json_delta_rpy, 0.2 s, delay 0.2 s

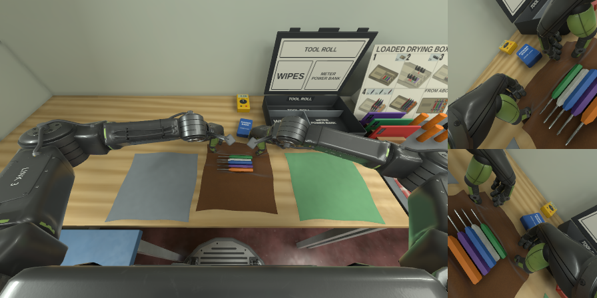R 478 -124 14, 1 0 -100, 93 36 1, 22, tips 15 29 123, 21 66 125, 4 67 125, -12 67 122, -28 69 109. L 491 30 14, 1 -1 -100, -93 37 -1, 28, tips 15 -27 124, 21 -69 125, 3 -70 125, -13 -67 122, -27 -69 109. Base. Head 0 52. Camera 96 0 504, 61 0 -79, 0 -100 0

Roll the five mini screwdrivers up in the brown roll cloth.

{"right": {"grip": 0.46, "thumb": {"thumb_x": 0.5, "thumb_y": -5.8, "thumb_z": 0.0}, "index": {"index_x": -0.1, "index_y": 5.3, "index_z": 0.5}, "middle": {"middle_x": 0.0, "middle_y": 5.9, "middle_z": 0.8}, "ring": {"ring_x": 0.0, "ring_y": 3.7, "ring_z": 0.0}, "little": {"little_x": -0.1, "little_y": 4.9, "little_z": 0.0}}, "left": {"grip": 0.12, "thumb": {"thumb_x": 0.1, "thumb_y": 3.5, "thumb_z": 0.9}, "index": {"index_x": 0.0, "index_y": -2.4, "index_z": 0.7}, "middle": {"middle_x": -0.8, "middle_y": -1.5, "middle_z": -0.1}, "ring": {"ring_x": 0.0, "ring_y": -2.4, "ring_z": 0.0}, "little": {"little_x": -0.1, "little_y": -2.4, "little_z": 0.0}}}
